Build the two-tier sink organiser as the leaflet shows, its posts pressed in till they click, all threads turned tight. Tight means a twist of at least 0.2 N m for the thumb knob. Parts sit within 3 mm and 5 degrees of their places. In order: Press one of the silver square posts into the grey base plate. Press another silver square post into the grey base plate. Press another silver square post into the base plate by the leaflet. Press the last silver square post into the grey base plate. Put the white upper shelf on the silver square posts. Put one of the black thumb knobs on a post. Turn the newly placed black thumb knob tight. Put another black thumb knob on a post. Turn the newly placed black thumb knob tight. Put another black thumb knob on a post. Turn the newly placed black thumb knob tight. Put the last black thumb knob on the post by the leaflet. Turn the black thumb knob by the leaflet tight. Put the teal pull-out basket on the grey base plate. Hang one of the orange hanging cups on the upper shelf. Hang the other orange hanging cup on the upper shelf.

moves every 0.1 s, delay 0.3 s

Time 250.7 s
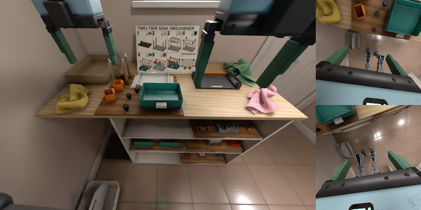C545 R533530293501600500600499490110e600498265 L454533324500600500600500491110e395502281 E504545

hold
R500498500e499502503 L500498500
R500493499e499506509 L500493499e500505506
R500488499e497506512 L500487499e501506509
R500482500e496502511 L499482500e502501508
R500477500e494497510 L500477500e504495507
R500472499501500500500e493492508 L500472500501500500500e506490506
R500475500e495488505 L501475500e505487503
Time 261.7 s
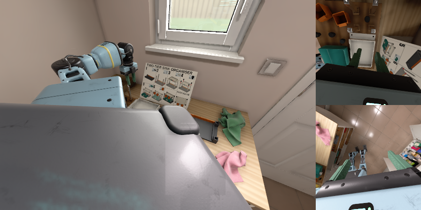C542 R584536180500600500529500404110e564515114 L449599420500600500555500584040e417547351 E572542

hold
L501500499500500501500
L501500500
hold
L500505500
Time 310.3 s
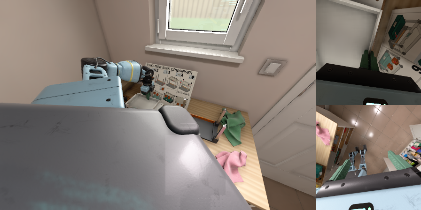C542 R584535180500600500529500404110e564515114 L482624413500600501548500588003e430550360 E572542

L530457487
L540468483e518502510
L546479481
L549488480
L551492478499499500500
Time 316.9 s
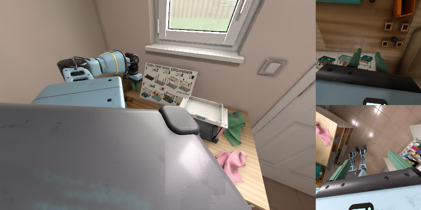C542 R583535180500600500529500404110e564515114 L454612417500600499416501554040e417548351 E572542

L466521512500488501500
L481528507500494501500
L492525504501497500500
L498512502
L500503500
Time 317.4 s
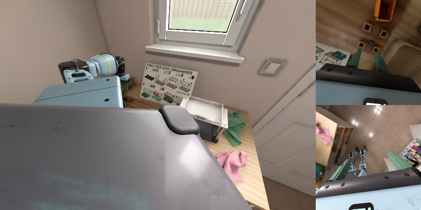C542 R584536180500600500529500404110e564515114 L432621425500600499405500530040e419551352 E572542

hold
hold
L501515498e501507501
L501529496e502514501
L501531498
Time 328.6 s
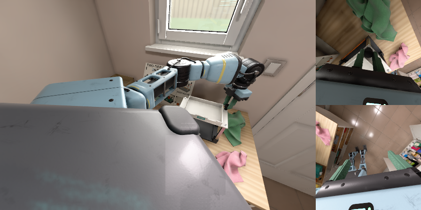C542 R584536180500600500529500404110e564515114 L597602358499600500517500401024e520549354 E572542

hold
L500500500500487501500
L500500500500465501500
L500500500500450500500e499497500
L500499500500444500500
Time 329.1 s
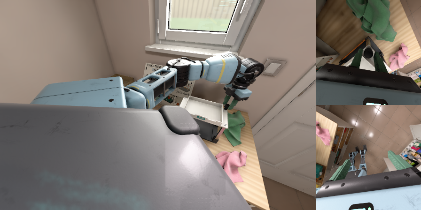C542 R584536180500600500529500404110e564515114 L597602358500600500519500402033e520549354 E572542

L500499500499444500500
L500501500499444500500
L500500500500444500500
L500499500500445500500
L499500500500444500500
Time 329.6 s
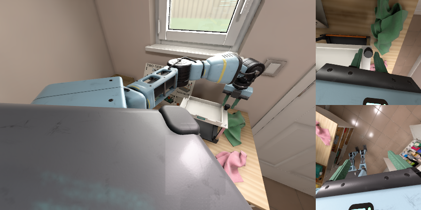C542 R584536180500600500529500404110e564515114 L597602358500600499591500458033e520549354 E572542

L499500500500444501500
L500500500500444501500
L501500500500444500500
L500500500500445500500
L500500500500444500500e499497501
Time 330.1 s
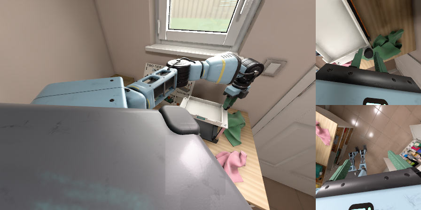C542 R584536180500600500529500404110e564515114 L597602358499600500582500558033e520550354 E572542

L500500500500444500500
L500500500500444500500
L500499500500444500500
L500500500500444500500
L500500500500445500500
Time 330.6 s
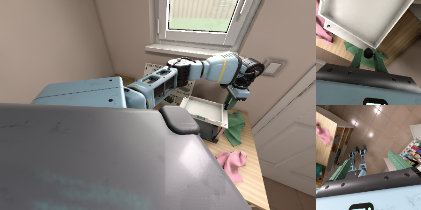C542 R584535180500600500529500404110e564515114 L597602358500600500492500600033e520549354 E572542

L500500500499444500500
L500500500499444500500
L500500500500444501500
L500501500500445501500
L500501500500445500500
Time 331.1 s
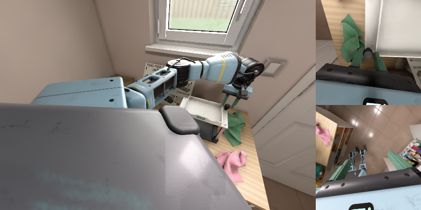C542 R584535180500600500529500404110e564515114 L597602358500600500410500543033e520550354 E572542

L500500500500444500500
L500499500500444501500e501497499
L500500499499444501500
L500500500500444500500
L500501500500457500500
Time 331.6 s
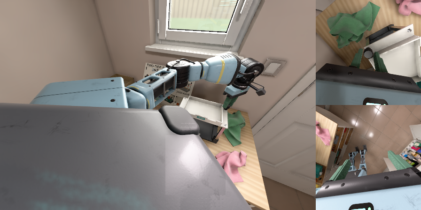C542 R584535180500600500529500404110e564515114 L597602358500600500417500444033e520550354 E572542

L500500500500479500500
hold
hold
L500500500500500500480
hold
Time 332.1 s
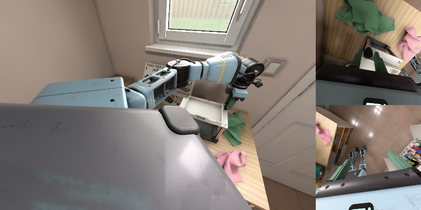C542 R584535180500600500529500404110e564515114 L597602358500600500474500403033e520550354 E572542

hold
hold
L500500500500513500500
L500500500500535500500
L500500500500550500500
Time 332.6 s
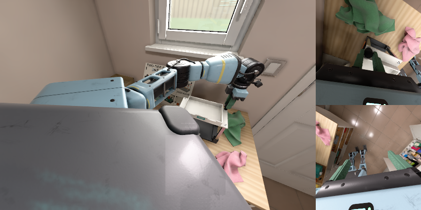C542 R584535180500600500529500404110e564515114 L597602358500600500475500403024e520550354 E572542

L500500500500555500500
L500500500500556499500
L500500500500556499500
L500500500500555499500
L500500500500556499500
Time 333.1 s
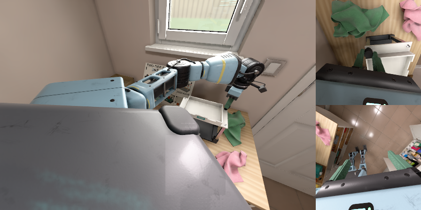C542 R584535180500600500529500404110e564515114 L597602358500600500415500447024e520550354 E572542

L500500500500556499500
L500500500500556499500
L500500500500556499500
L500500500500556499500
L499500500500556499500e498496502
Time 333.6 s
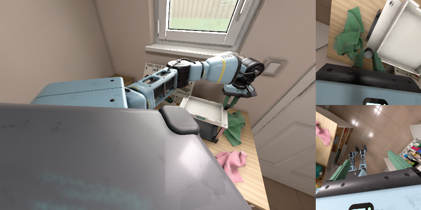C542 R584536180500600500529500404110e564515114 L597602358499600500411500546024e520550353 E572542

L499500500500556499500
L499500500500556499500
L499500500500556500500
L499500500500556500500
L499500500500556500500
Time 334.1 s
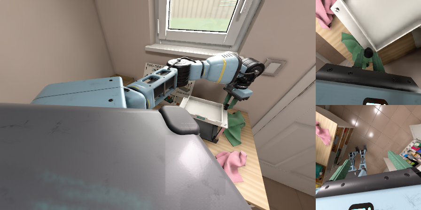C542 R583536180500600500529500404110e564515114 L597602358500600500495500600024e520549354 E572542

L499500500500556500500
L499500500500556500500
L499500500500556500500
L500500500500555500500
L500500500500555500500
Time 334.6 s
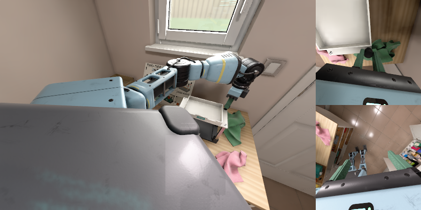C542 R583535180500600500529500404110e564515114 L597602358500600500584500554024e520549354 E572542

L500500500500556500500
L500500500500556500500
L500500500500556500500
L500500500500556499500
L500500500500556499500
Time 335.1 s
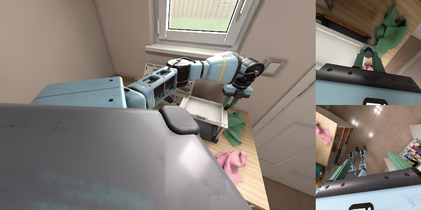C542 R583535180500600500529500404110e564515114 L597602358500600500589500455024e520549354 E572542

L500500500500544500500
L500500500500521500500
hold
hold
L500500500500500500510
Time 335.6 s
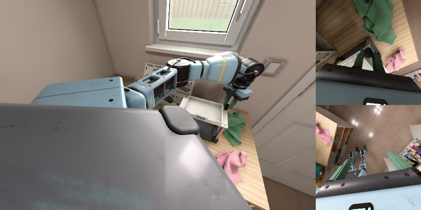C542 R583535180500600500529500404110e564515114 L597602358500600500520500402024e520549354 E572542

L500500500500500500509
hold
hold
L500500500500496500500e499496500
L500500500500477500500
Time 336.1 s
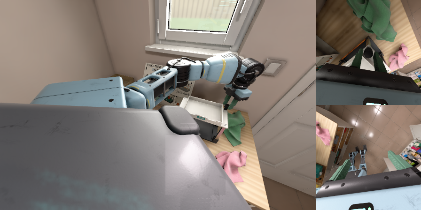C542 R583535180500600500529500404110e564515114 L597602358500600500518500402033e520549354 E572542

L500499500500456500500
L500500500499446500500
L500500500499445500500
L499500500500444500500
L500500500500444501500
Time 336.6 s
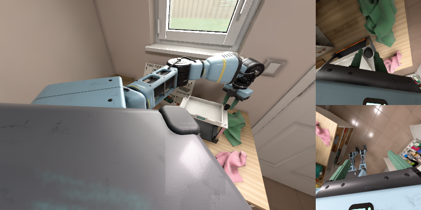C542 R584536180500600500529500404110e564515114 L597602358500600500558500419033e520549354 E572542

L500500500500445500500
L500500500500444500500
L500500500500444500500
L500500500499444500500
L500500500499445500500
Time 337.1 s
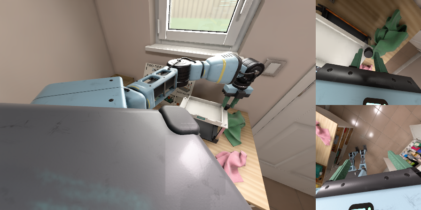C542 R584536180500600500529500404110e564515114 L597602358500600500600500509033e520549354 E572542

L500500500500444500500e499497501
L500500500500444501500
L500499500500444501500
L501499500500444500500
L500500500500445500500
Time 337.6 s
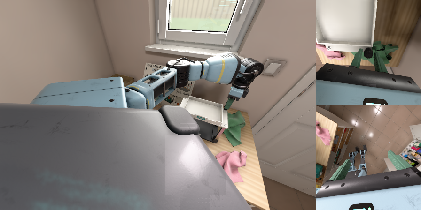C542 R584535180500600500529500404110e564515114 L597602358500600500542500591033e520549354 E572542

L500501500500445500500
L500501500500444500500
L500500500500445500500
L500499500500445501500
L500500500499445501500
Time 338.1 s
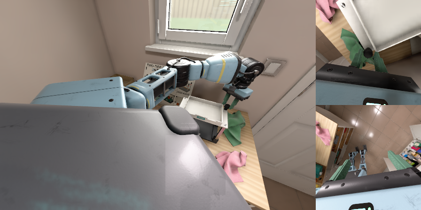C542 R583535180500600500529500404110e564515114 L597602358500600500443500582033e520549354 E572542

L500500500500444500500
L500500500500444500500
L500500500500444500500e500498500
L500501500500444501500
L500500500500444501500
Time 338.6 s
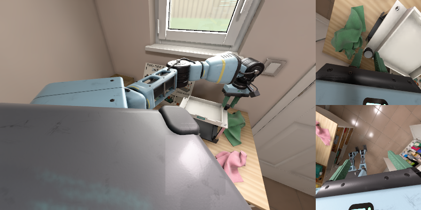C542 R583535180500600500529500404110e564515114 L597601358500600500400500492033e520550354 E572542

L500501500499445500500
L500500500500448500500
L499500500500468500500
L500499499500488500500
hold
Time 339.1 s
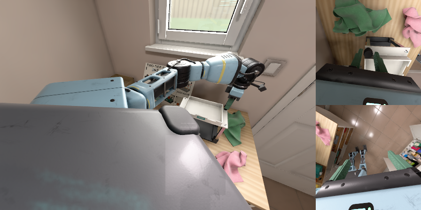C542 R584536180500600500529500404110e564515114 L597602358500600500456500410033e520550354 E572542

L500500500500501500481
hold
hold
hold
L500500500500503500500
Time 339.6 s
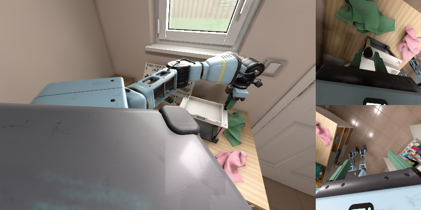C542 R584536180500600500529500404110e564515114 L597602358500600500474500403026e520550354 E572542

L500500500500523500500
L500500500500544500500
L500500500500554500500
L500500500500555500500
L500500500500555500500
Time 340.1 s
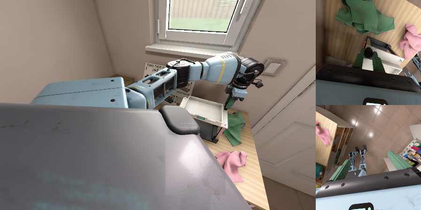C542 R584536180500600500529500404110e564515114 L597602358500600500452500412024e520550354 E572542

L500500499500556499500
L500500499500556499500
L500500499500556500500
L500500499500556500500
L499500500500556499500e499496502
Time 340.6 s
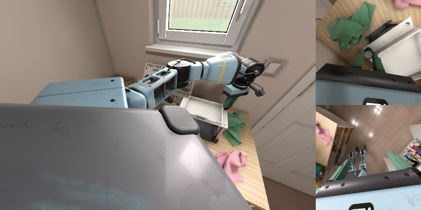C542 R584536180500600500529500404110e564515114 L597602358500600500400500496024e520550354 E572542

L499500500499555499500
L499500499500556500500
L499500499500556500500
L499500500499556500500
L499500500500555500500
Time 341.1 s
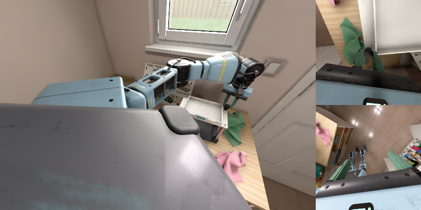C542 R584536180500600500529500404110e564515114 L597602358500600500446500584024e520549354 E572542

L499500500500556499500
L499500500499556500500
L499500500500556500500
L499500501500555500500
L499500501500555500500
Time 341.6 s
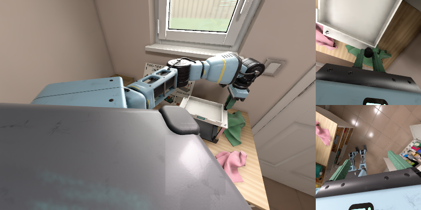C542 R584536180500600500529500404110e564515114 L597602358500600500546500589024e520549354 E572542

L499500501500556500500
L499500501500555500500
L500500501500556500500
L500500501500556499500
L500500501500555499500
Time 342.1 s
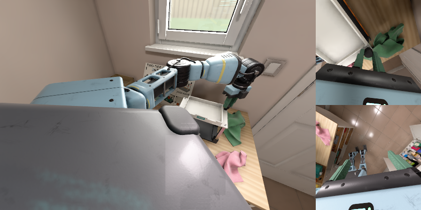C542 R584536180500600500529500404110e564515114 L597602358500600500600500505024e520549354 E572542

L500500501500556499500
L500500501500555499500e499496501
L500500500500552499500
L500500500500533500500
L500500500500512500500
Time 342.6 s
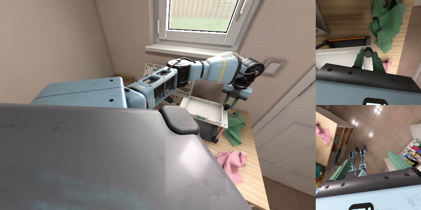C542 R584536180500600500529500404110e564515114 L597602358500600500546500411024e520549354 E572542

hold
hold
L500500500500500500510
L500500500500500500509
hold
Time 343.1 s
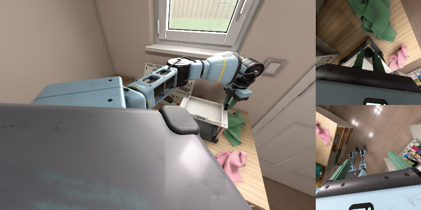C542 R584536180500600500529500404110e564515114 L597602358500600500518500402024e520548354 E572542

hold
L500500500500496500500
L500500500500477500500
L500500500500456500500
L500500500500446500500
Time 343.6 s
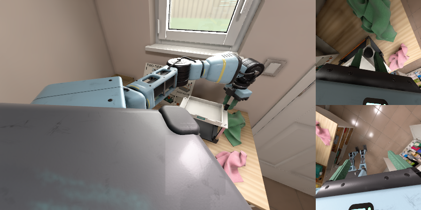C542 R584536180500600500529500404110e564515114 L597602358500600500519500402033e520548354 E572542

L500499500499445500500
L500499500499444500500
L500500500500445500500
L500500500500445501500
L500500500500444500500
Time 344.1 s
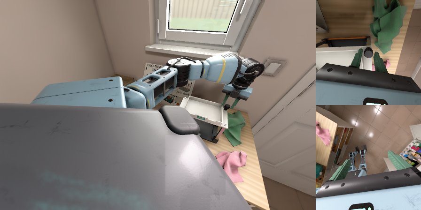C542 R584536180500600500529500404110e564515114 L597602358500600500586500449033e520549354 E572542

L501500500500444500500
L500500500500443500500
L500500500500444500500e500497500
L500500500500444500500
L500499500499445500500
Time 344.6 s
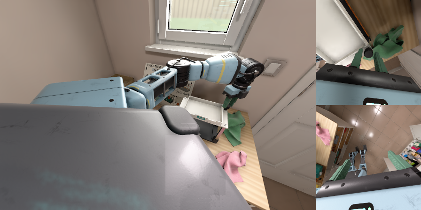C542 R584536180500600500529500404110e564515114 L597602358500600500587500549033e520550354 E572542

L500500500499444500500
L500500500500444500500
L500500500500445501500
L500500500500445501500
L500500500500444500500
